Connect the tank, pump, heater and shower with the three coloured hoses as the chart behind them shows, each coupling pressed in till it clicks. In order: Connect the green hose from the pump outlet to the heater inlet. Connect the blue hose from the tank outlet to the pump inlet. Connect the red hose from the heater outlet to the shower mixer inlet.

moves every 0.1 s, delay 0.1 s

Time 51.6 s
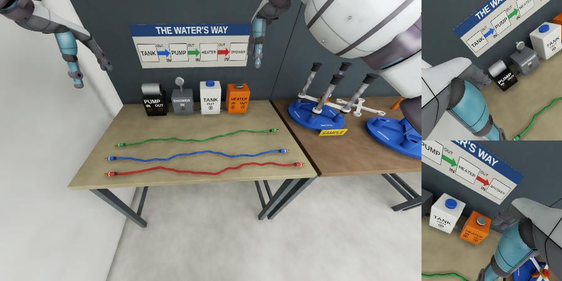C546 R540541399500600500508500600119t521486652i530630654m506630655e617538307 L403544371500600501492501400119t522514652i530370654m506370654e342561277

hold
B499498499
B498492495
B496483491
B494476487
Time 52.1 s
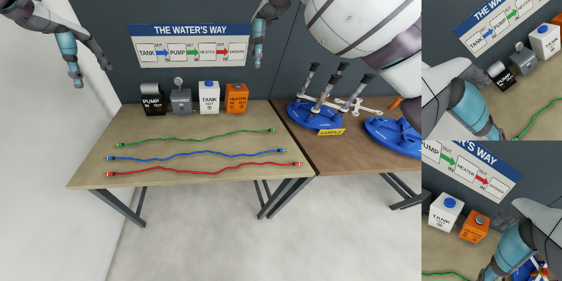C546 R540541399501600500508500600119t521486652i530630654m506630655e619538307 L403544371501600501492501400119t522514652i530370654m506370654e343561276

B492471485
B491468483
B491468483
B492472485
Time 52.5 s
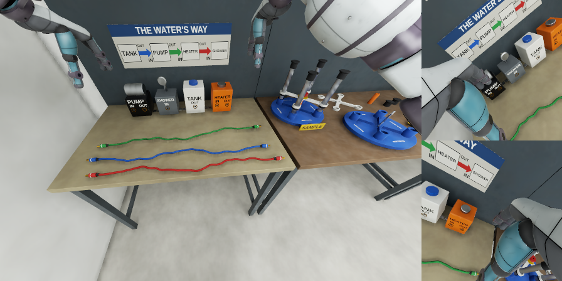C546 R540541399500600500508500600119t521486652i530630654m506630655e617538307 L403544371500600501492501400119t522514652i530370654m506370654e341561277

B493477488
B495484491
hold
hold
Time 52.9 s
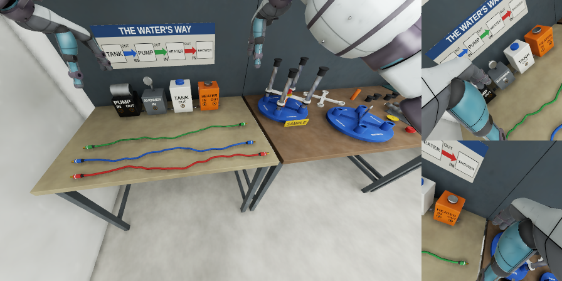C546 R540541399499600500508500600119t521486652i530630654m506630655e616539307 L403543371499600501492501400119t522514652i530370654m506370654e341561277

hold
hold
hold
hold
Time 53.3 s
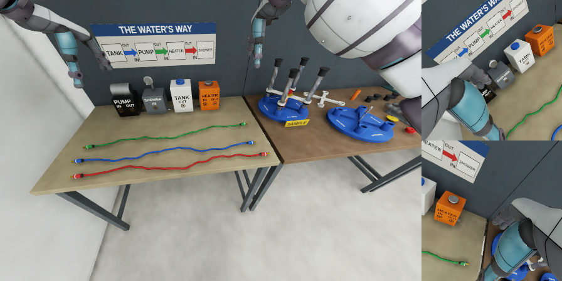C546 R540541399500600500508500600119t521486652i530630654m506630655e618538307 L403544371500600501492501400119t522514652i530370654m506370654e342561276

hold
hold
hold
hold
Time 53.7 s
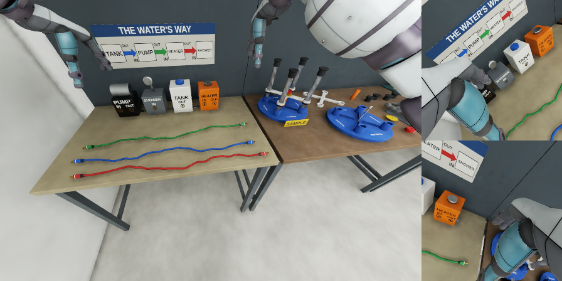C546 R540541399500600500508500600119t521486652i530630654m506630655e617538307 L403544371500600501492501400119t522514652i530370654m506370654e342561277

Li498500500m500515500
Li495500500m500547489
Li493500499m502569461
Li494500499m503558442
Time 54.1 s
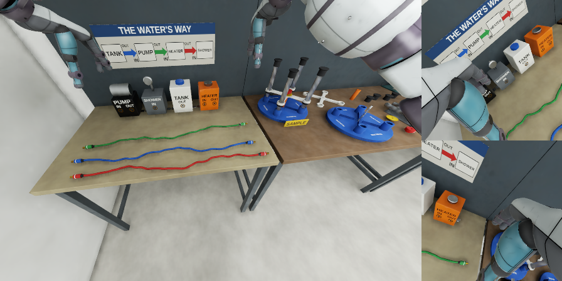C546 R540541399500600500508500600119t521486652i530630654m506630655e617538307 L403544371500600501492501400107t522514652i527371653m506401650e342561277

Lm503530451
hold
hold
Lm500500498
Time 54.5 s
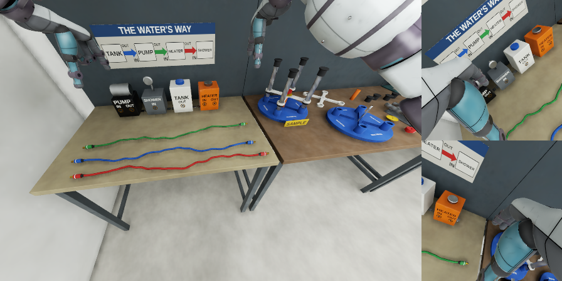C546 R540541399500600500508500600119t521486652i530630654m506630655e617538307 L403544371500600501492501400085t522514652i522371653m509446594e342561277

hold
Ri499500500m500497500
Ri497500500m500476497
Ri494500499m501442479
Ri493500499m502431450
Rm502451445
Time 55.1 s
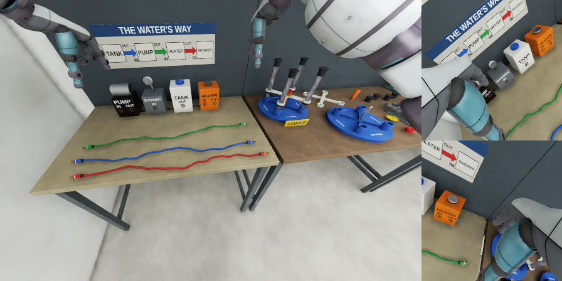C546 R540541399500600500508500600109t521486652i527629654m506603651e617538307 L403544371500600501492501400085t522514652i522371653m509446593e342561277

Rm502480460
hold
Rm501499494
Rm500500498
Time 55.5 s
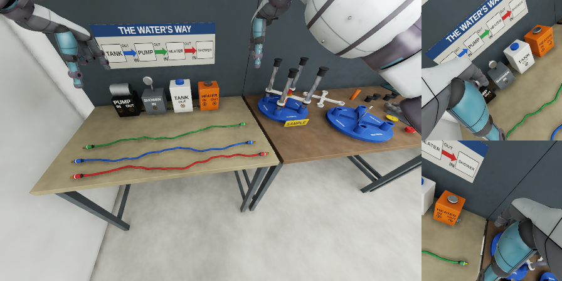C546 R540541399500600500508500600085t521486652i522629653m509554595e617538307 L403544371500600501492501400085t522514652i522371653m509446593e342561277

Rt500502501i499491502 Lt500498501i499509502
R500503500t500505501i499487502 L499503500t500495501i500513502
R500506501500499499500t500508501i500485501 L497507500500500501500t500492502i500515502
R501511501t500511501i500488500 L494512499500499502500t500489501i500512500
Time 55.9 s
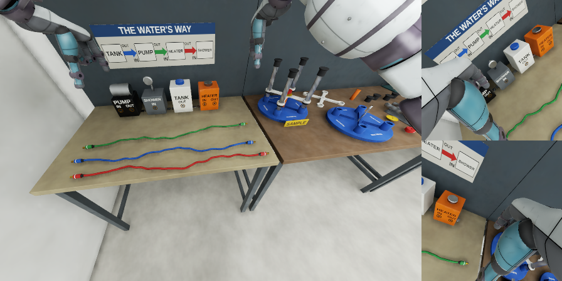C546 R540541399500600500508500600078t522489652i521619655m508554593e617539307 L402545371500600501492501400078t522511652i522381654m509446593e342561276

R501515502500499498500t500512501i500490500 L490517499500499502500t500488500i500511500
R501521502501498497500i500490498 L487523499500499503500i500511498
R500525503501497496500t500505498i501489492 L483527499500498504500i500511492
R501530504501496495500t500506499i502489487 L480530498500498505500t499498498i501511486
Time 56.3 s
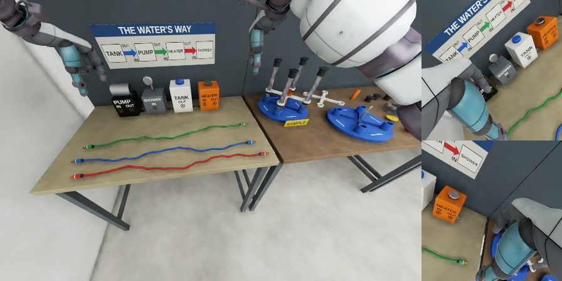C546 R541549399504600500505499600057t522502654i521605653m508554593e618542307 L398553371496600501494501400056t522497654i522396654m509446593e339562271

R501532504500496494500t500508500i503491484e503510497 L477532498500498505500t500495500i503509483
R502535504500495494500t500509498i502491488e503511497 L476533498499498506500t500492500i503509488
R502534505501495494500t501510493i502491494e503512497 L475532498499497506500t500491498i502509494
R502536505501495493500t502512484i501491498e503512497 L475531498500497507500t501490492i501505499
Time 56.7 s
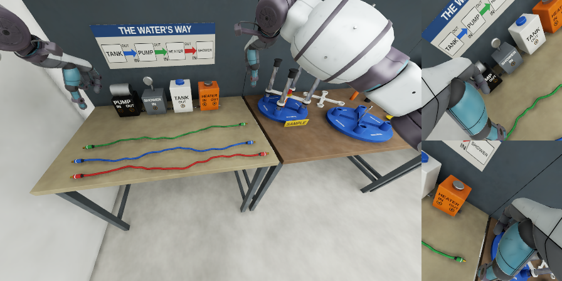C546 R542564402513599502498499600038t522513651i525590636m508554593e620548305 L387568370487599499497499400042t522490653i525411635m509446593e333560258

R502535505501495493500t502511482i500497500 L474530499500497507500t502488484i500504500
R501534505501495493500t501510487i500497500 L474530498500497507500t502488482i500503500
R501534506501495493500t500509494 L474530498500497507500t501489487i500503500
R501534506501494493500t500503501i500499500 L474530498500497507500t500490494
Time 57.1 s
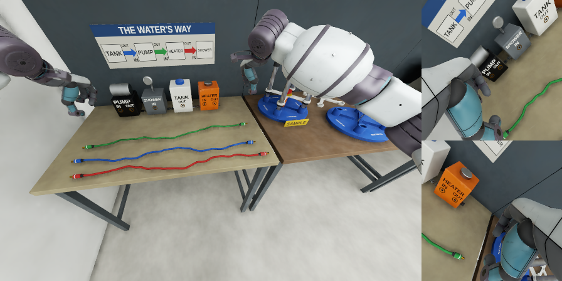C546 R543576404522597504491498600024t524525634i525585635m508554593e620552305 L377578369478598499502499400026t524477636i525415635m509446593e330558252

R502535505501494493500t500505501i501492497m500500498 L474531498500497507500t500500502i501503499m500500499
R502534505502495494500t500496499i500499500m500500499e500510498 L473531498500497507500t501491500i502513495m500500496
R502535505501495493500t500499498i500501500m500500501 L474530498500498507500t500504499i500499500m500500499
R502534506501495493500t500502498m500500501 L474529498500498507500t500500498i499497501m500500501
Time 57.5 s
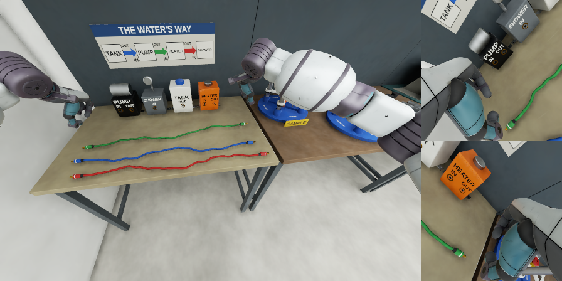C546 R544591406531595507483498599019t524528634i526581634m508554592e619557304 L365591369469595497506499400015t524469635i527423633m509446591e328554245

R501535506501495494500 L475531497500497506500t500499499
R502535506501495494500t500505500 L475531498500497506500t501492498i501506498m500500499
R502533505501495494500t501509498i502490497m500500498e498509499 L476531498500498506500t502483494i503516493m500500496
R502531504501496495500t502517494i503482493m500499496e498508499 L478531498500498506500t500499500i500498501m500500501
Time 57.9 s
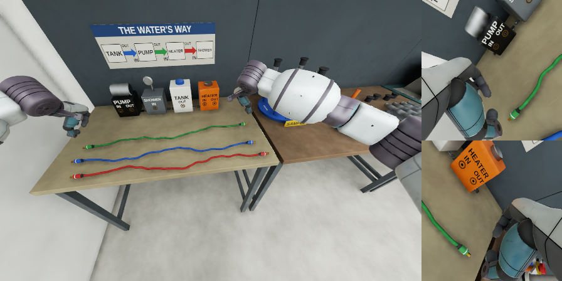C546 R545605409539591511476499597017t524532633i526584635m508554593e618562304 L354604368460592496510499400013t524466632i526421634m509446592e327552241

R502527504501497496500t500501500i500499500m500500501e498508499 L480528498500498505500m500500502
R501524504501497496500t499494502i498509503m500500502 L485526499500498504500
R501519503501497497500 L488523499500499504500i499496501
R500516502501498498500 L493519500500499503500
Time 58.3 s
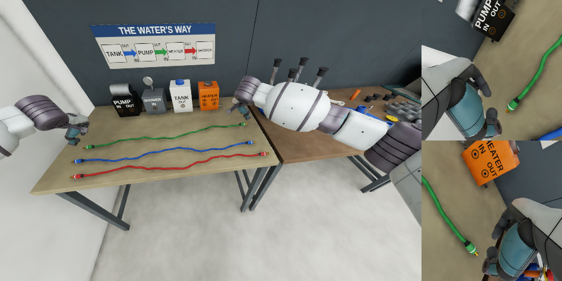C546 R546617411545588514471500596014t524534633i526582635m508554593e617567303 L346617367454589494513500401015t524466633i526416635m509446593e327553240

R501513501i500501500 L496515500
R500509501500499499500 L498510500500499501500
R500505501 L498506500500500501500
hold
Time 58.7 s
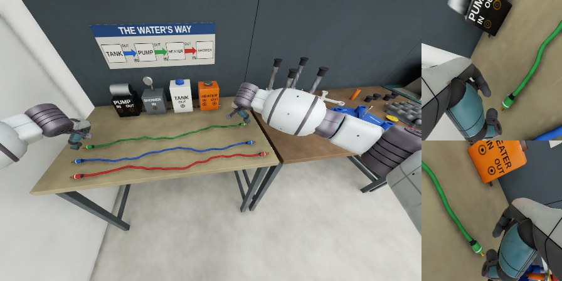C546 R547621411546588515470500595016t524532633i526584635m508554593e616569303 L344622367452588493514500401015t524467633i525416635m509446593e327556241

hold
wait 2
R500501500 L501501500
R502505500500502500500 L503504501500499500500
R503511500500504500500 L505508502500498500500
